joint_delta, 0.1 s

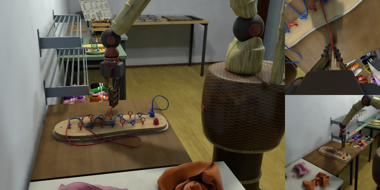R joints -5 21 44 76 1 39 -63, 621 57 41, -1 1 -100, 93 -38 -1, 5. Torso joints 202. Camera 576 1277 556, -6 -93 -37, -100 7 1

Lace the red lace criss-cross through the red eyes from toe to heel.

R530482514526491480549495
